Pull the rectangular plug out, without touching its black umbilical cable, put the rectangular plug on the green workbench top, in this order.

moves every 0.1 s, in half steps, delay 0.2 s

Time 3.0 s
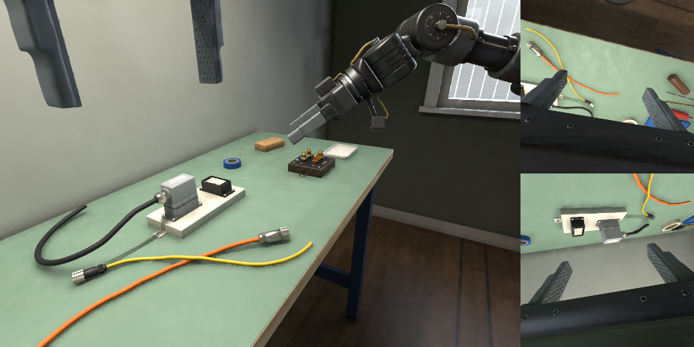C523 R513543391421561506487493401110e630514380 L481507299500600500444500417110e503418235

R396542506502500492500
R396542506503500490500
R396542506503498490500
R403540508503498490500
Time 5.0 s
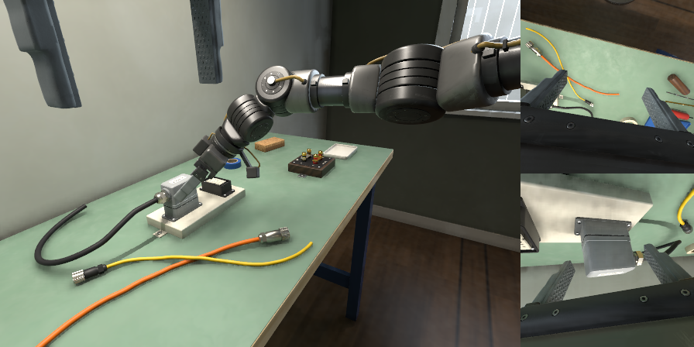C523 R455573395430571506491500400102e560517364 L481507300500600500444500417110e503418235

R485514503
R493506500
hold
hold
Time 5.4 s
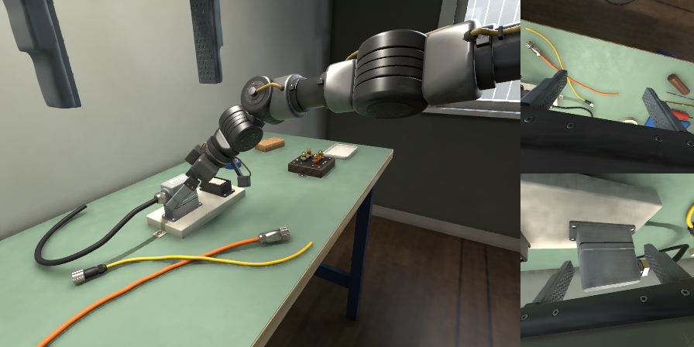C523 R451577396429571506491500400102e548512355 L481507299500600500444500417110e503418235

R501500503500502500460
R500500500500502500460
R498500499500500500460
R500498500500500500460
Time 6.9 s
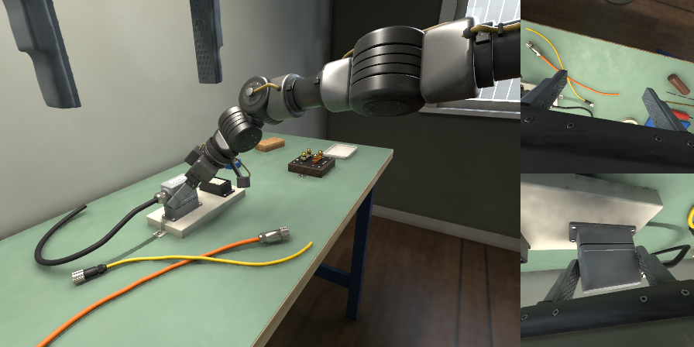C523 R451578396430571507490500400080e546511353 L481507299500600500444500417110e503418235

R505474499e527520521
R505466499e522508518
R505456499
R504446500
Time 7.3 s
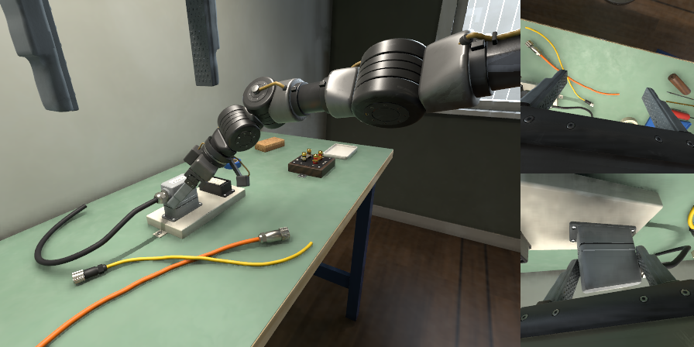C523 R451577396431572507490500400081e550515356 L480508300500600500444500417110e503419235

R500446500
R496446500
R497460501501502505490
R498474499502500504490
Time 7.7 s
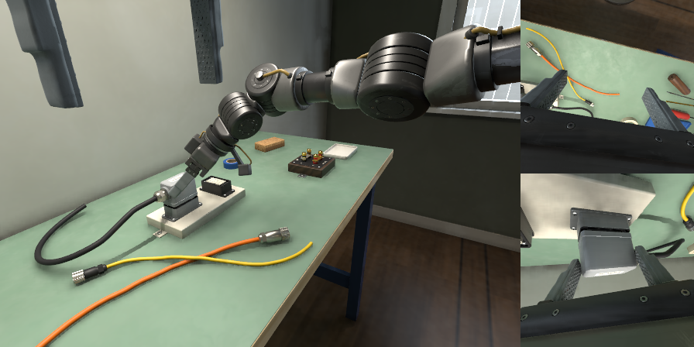C523 R452571396431572506491499400079e552513358 L481507300500600500444500417110e503419235

R500490500501500503490
R503502499
hold
hold
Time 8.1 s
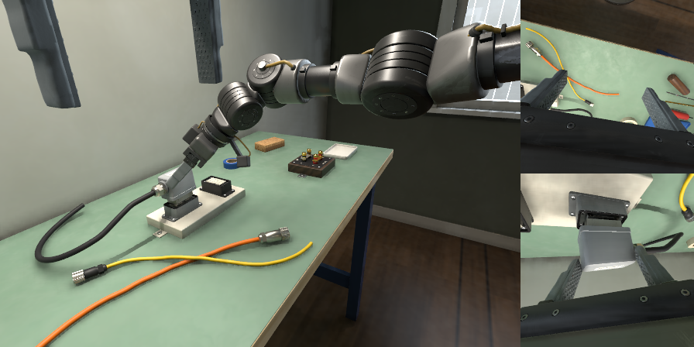C523 R452566396430571507491500400078e554513360 L481507299500600500444500417110e503419235

hold
hold
R503490499
R509482501
R526476506
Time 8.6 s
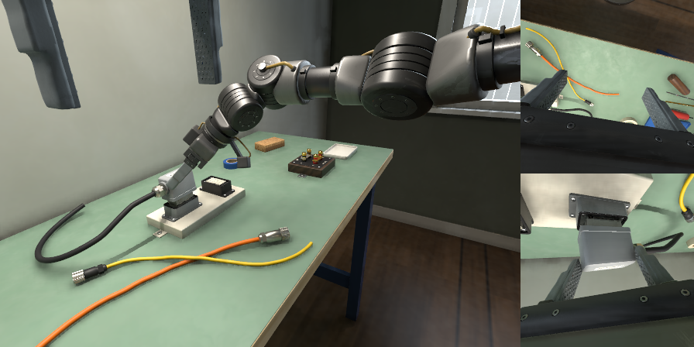C523 R452566396430571507491500400078e554513360 L481507299500600500444500417110e503419235

R547474511
R568478519499500502500
R580486522500500504500
R588496524
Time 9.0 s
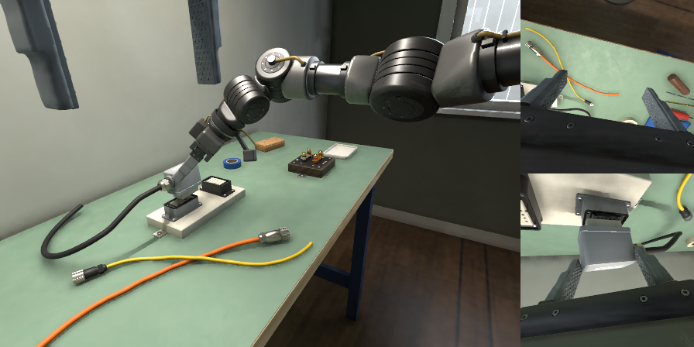C523 R457562397430571507490501400078e561515365 L481507299500600500444500417110e503419235

R586504523500498504500
R586514523500498504500
R585524522500500504500
R580534522500500504500
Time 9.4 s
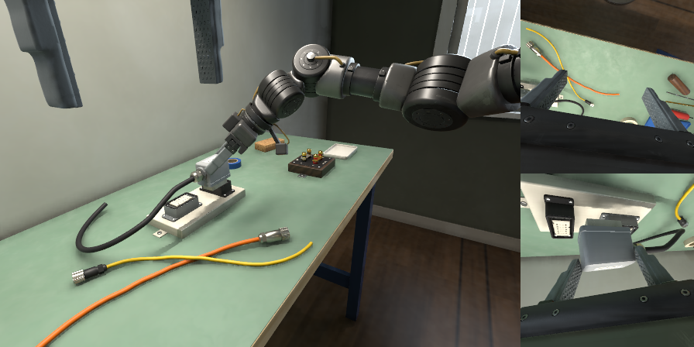C523 R472561402429570508490501400078e579522372 L481507300500600500444500417110e503419235

R570544518
R552552514
R531552507
R512542503
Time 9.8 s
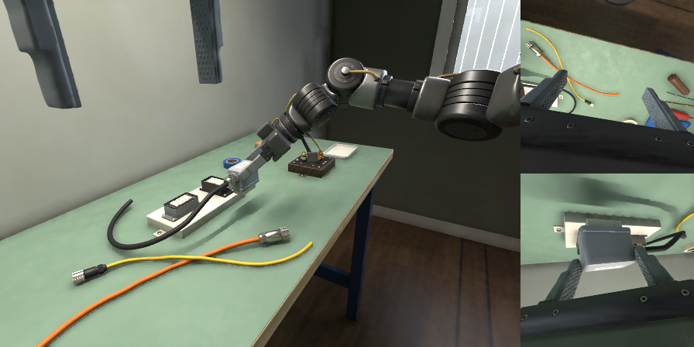C523 R491568407427568507491501400078e596529375 L481507300500600500444500417110e503419235

R504532500
R501522498
R501516498
R501508498
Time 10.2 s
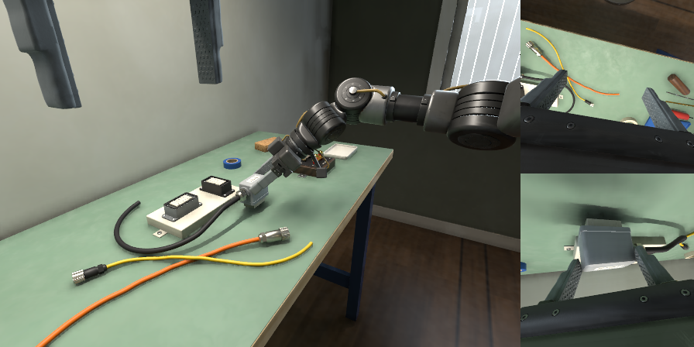C523 R495578408427567507491500400078e600533373 L481507300500600500444500417110e503419235

hold
hold
hold
R500502500500500500524
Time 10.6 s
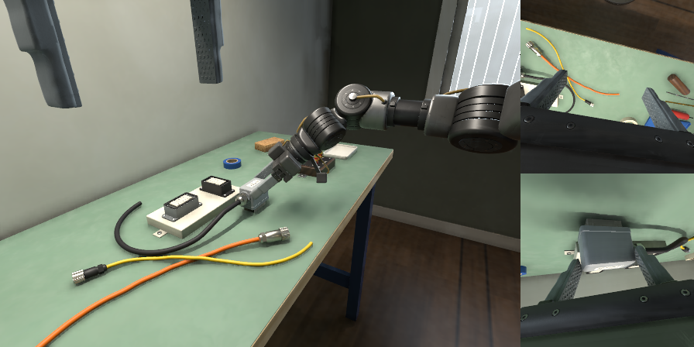C523 R495580408426567507491501400078e600534373 L481507299500600500444500417110e503419235

hold
hold
hold
hold
hold
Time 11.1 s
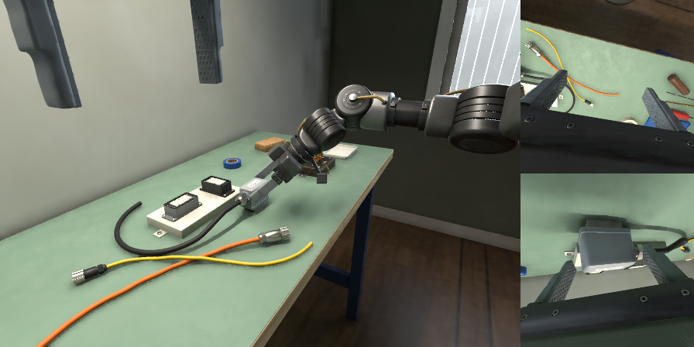C523 R495580408426567507491501400102e600534373 L481507299500600500444500417110e503419235

R501496498
R508490498
R520482498
R537468496
R551454495
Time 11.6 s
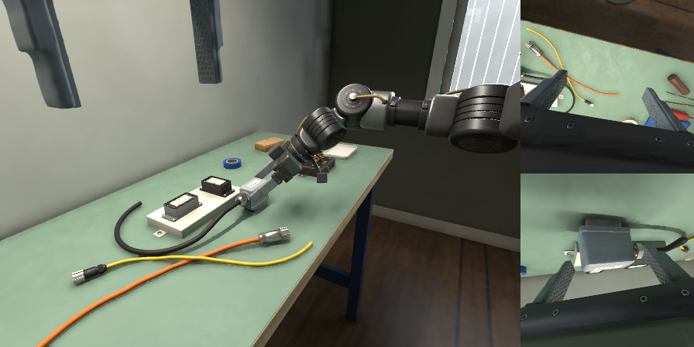C523 R495580408426567507491501400102e601534373 L481507299500600500444500417110e503419235

R565440492
R572432491
R578430493
R576430494
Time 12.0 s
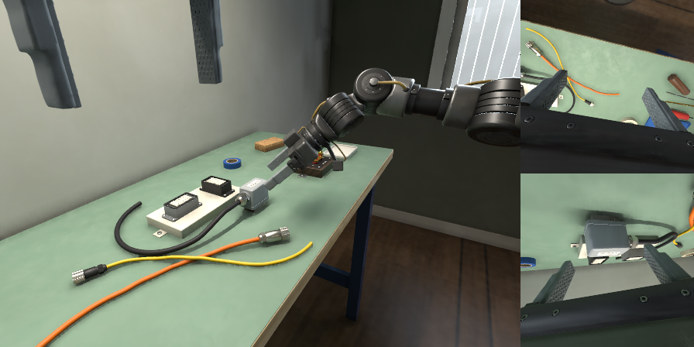C523 R505571407426567508490501400102e612531375 L481507300500600500444500417110e503419235

R570436492
R558446492
R542460495
R527474497
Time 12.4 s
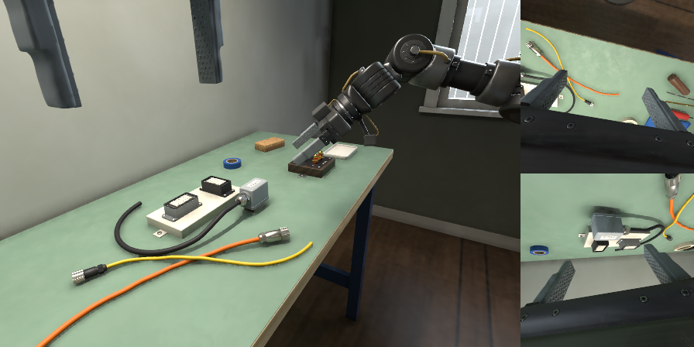C523 R521556405426567508490501400102e628523378 L481507299500600500444500417110e503419235

R513488498
hold
hold
hold
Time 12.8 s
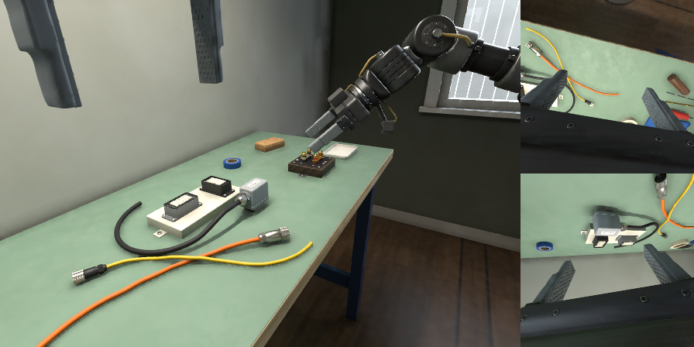C523 R528550404426567508490501400102e634519378 L481507299500600500444500417110e503419235

hold
hold
hold
hold
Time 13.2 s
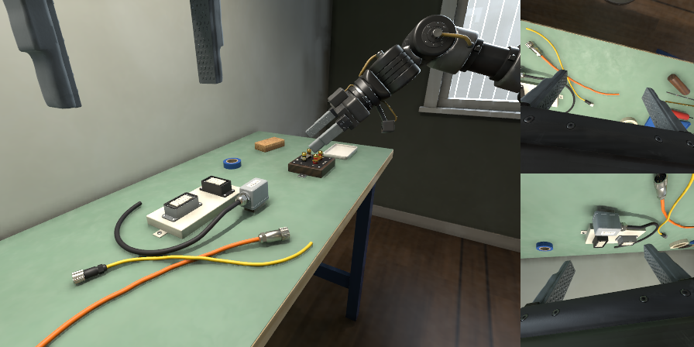C523 R528550405426567507491501400102e634519378 L481507299500600500444500417110e503419235

hold
hold
hold
hold
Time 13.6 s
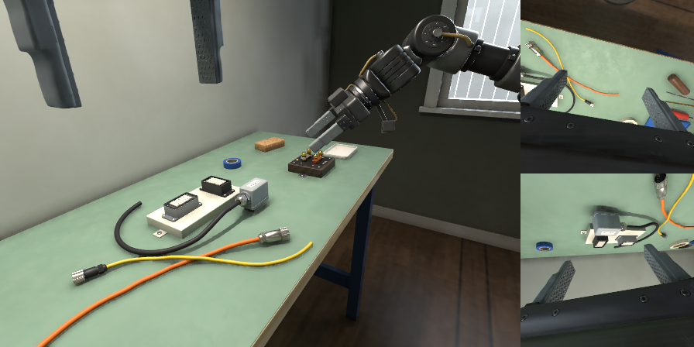C523 R528550405426567507491501400102e634519378 L481507299500600500444500417110e503419235

done
